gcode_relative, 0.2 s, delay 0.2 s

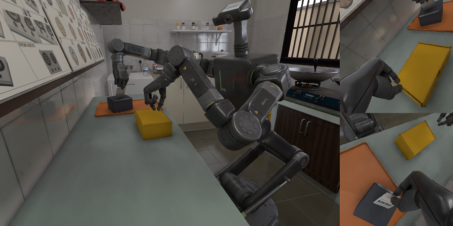R 609 -293 969, 15 -45 -88, -26 84 -47, 0, tips 15 39 124, 17 50 125, 6 44 70, -10 40 62, -21 39 56. L 506 94 950, -4 -7 -100, -87 49 0, 0, tips 15 -37 124, 16 -56 125, 6 -43 75, -10 -40 66, -21 -39 60. Base. Camera 669 782 1169, -29 -90 -33, -95 31 -1

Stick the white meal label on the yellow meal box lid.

T1 G91 G1 X-2.8 Y5.9 Z7.7 A-0.4 B0.5 C-7.1 S0.0
T1 M100 (middle) -0.1 0.0 -1.0
T1 M100 (little) -0.6 0.1 -1.5
T2 G91 G1 X0.0 Y0.0 Z0.0 A0.0 B0.0 C0.0 S0.3
